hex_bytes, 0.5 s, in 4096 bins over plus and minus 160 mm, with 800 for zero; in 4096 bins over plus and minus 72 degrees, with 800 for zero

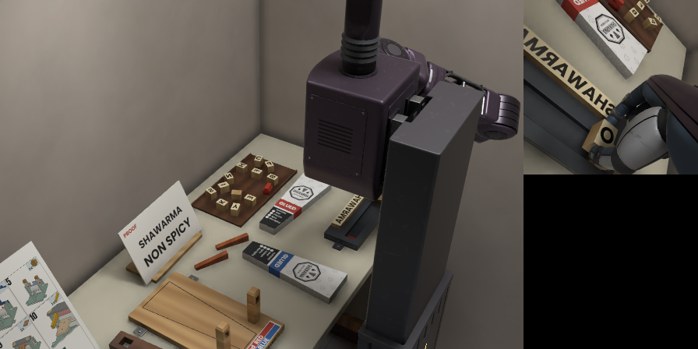R 309 1088 1416, 12 99 -8, -83 14 54, 13, tips 13 22 104, 13 57 105, 5 37 53, -9 35 47, -18 35 43. Base. Camera 1151, 0 59 81, 100 1 0

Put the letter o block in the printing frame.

7FE8158FE7F380A7FEFFF800800800800800800800800800800800800800800800800800800
